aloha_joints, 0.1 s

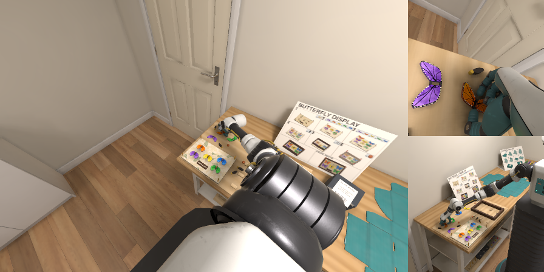R joints 11 44 55 49 -39 -6, 416 -629 6, 0 1 -100, 94 -34 0, 15, tips 17 26 106, 17 68 108, 6 44 74, -10 40 66, -21 39 59. Torso joints 439. Base. Head -46 49. Camera 46 -63 739, 46 -47 -75, -72 -70 0
[0.187, 0.771, 0.969, 0.854, -0.676, -0.108, 0.15, 0.017, 0.026, 0.106, 0.017, 0.068, 0.108, 0.006, 0.044, 0.074, -0.010, 0.040, 0.066, -0.021, 0.039, 0.059, 0.439, 0.000, 0.000, 0.000, -0.800, 0.849]

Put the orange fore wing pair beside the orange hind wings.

[0.201, 0.765, 0.948, 0.856, -0.672, -0.125, 0.15, 0.017, 0.026, 0.107, 0.017, 0.068, 0.108, 0.006, 0.044, 0.074, -0.010, 0.041, 0.066, -0.021, 0.039, 0.059, 0.439, 0.000, 0.000, 0.000, -0.799, 0.849]
